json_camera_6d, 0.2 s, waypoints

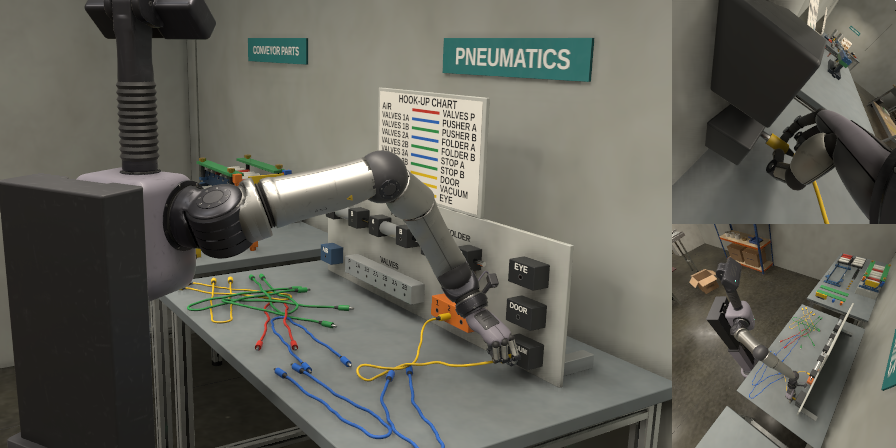R 325 270 1501, 24 91 34, 44 21 -87, 4, tips 15 27 89, 17 48 91, 6 37 52, -8 36 47. Base. Camera 1488, 1 -97 -23
{"arm": {"position": [0.325, 0.270, 1.501], "rotation": [0.866, -0.362, 0.344, 0.436, 0.211, -0.875], "gripper": 0.004, "thumb": [0.015, 0.027, 0.089], "index": [0.017, 0.048, 0.091], "middle": [0.006, 0.037, 0.052], "ring": [-0.008, 0.036, 0.047]}, "base": [0.000, 0.000, 0.000]}

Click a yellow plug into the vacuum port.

{"arm": {"position": [0.329, 0.270, 1.503], "rotation": [0.865, -0.365, 0.345, 0.437, 0.212, -0.874], "gripper": 0.000, "thumb": [0.016, 0.036, 0.085], "index": [0.017, 0.039, 0.086], "middle": [0.006, 0.037, 0.052], "ring": [-0.008, 0.037, 0.046]}, "base": [0.000, -0.001, 0.000]}
